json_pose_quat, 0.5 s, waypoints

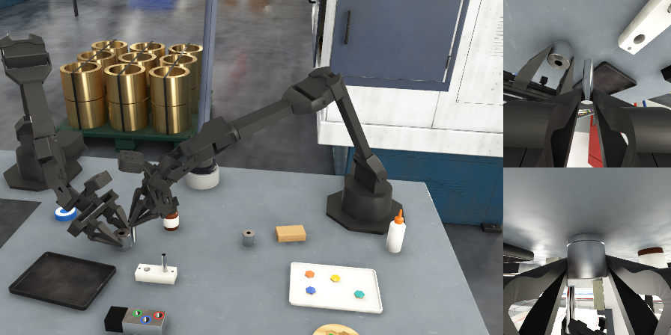R 343 -96 29, 14 82 -56, -99 17 0, 39. L 382 -53 110, 25 -60 -76, 90 44 -6, 12. Camera 1200 336 724, -87 -14 -48, -17 98 3
{"right": {"position": [0.343, -0.096, 0.029], "rotation": [0.361, -0.567, 0.675, 0.303], "gripper": 0.039}, "left": {"position": [0.382, -0.053, 0.110], "rotation": [0.278, 0.489, 0.801, -0.204], "gripper": 0.012}}

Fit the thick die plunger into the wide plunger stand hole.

{"right": {"position": [0.343, -0.097, 0.029], "gripper": 0.029}, "left": {"position": [0.406, -0.026, 0.112], "rotation": [0.334, 0.247, 0.899, -0.138], "gripper": 0.002}}
